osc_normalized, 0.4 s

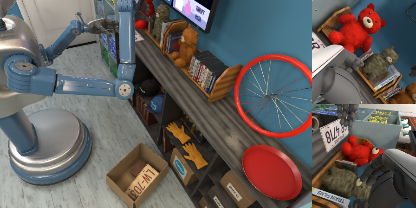R 840 -20 1076, 85 0 -53, 0 100 0, 51, tips 21 31 176, 30 103 178, 5 102 178, -18 103 172, -39 105 155. L 683 175 934, 56 -83 -4, -83 -56 0, 136, tips 21 15 175, 30 -148 177, 6 -149 178, -18 -150 173, -40 -147 146. Camera 201 -1148 1676, 39 56 -74, 87 -50 8

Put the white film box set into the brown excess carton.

[0.200, 0.012, -0.115, -0.006, -0.003, 0.006, 0.26, 0.000, 0.000, 0.000, 0.000, 0.000, 0.000, 0.000, 0.000, 0.000, 0.000, 0.000, 0.000, 0.000, 0.000, 0.000, -0.002, 0.001, 0.001, 0.000, 0.000, 0.000, -1.00, 0.000, 0.000, 0.000, 0.000, 0.000, 0.000, 0.000, 0.000, 0.000, 0.000, 0.000, 0.000, 0.000, 0.000, 0.000]
